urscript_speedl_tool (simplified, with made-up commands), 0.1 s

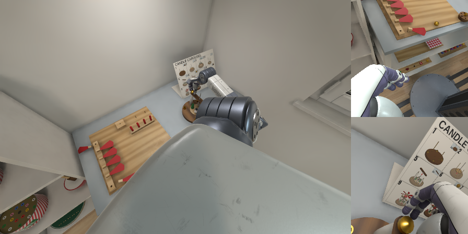R 127 590 647, 2 100 -1, -36 1 93, 33, tips 15 22 125, 24 70 126, 6 71 125, -10 40 66, -21 39 59. L -262 516 -301, 68 74 1, 41 -37 -83, 96, tips 15 12 123, 21 -106 124, 4 -106 125, -13 -107 122, -28 -104 102. Base. Head -58 55. Camera 1522, 0 82 58, 100 0 0

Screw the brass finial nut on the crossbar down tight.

right: speedl(in_tool([0.000, 0.000, 0.000, -0.02, 0.02, -1.75]), a=5)
right: rq_move(166)
right: set_thumb([0.000, 0.000, 0.000])
right: set_index([0.000, 0.000, 0.000])
right: set_middle([0.000, 0.000, 0.000])
right: set_ring([0.000, 0.000, 0.000])
right: set_little([0.000, 0.000, 0.000])
left: speedl(in_tool([0.000, 0.000, 0.000, 0.00, 0.00, 0.00]), a=5)
left: rq_move(0)
left: set_thumb([0.000, 0.000, 0.000])
left: set_index([0.000, 0.000, 0.000])
left: set_middle([0.000, 0.000, 0.000])
left: set_ring([0.000, 0.000, 0.000])
left: set_little([0.000, 0.000, 0.000])
set_base([0.000, 0.000, 0.00])
set_head([0.00, 0.00])
